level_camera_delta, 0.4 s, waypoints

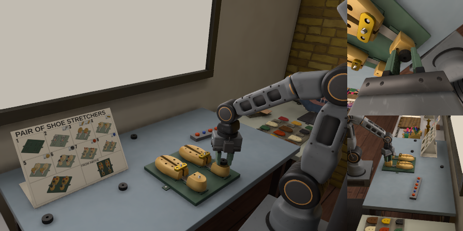R 206 523 836, 0 100 0, 100 0 2, 28. Base. Camera 600, 2 40 92, 100 -5 0

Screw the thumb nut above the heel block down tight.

R499500500501608500489 B500500500
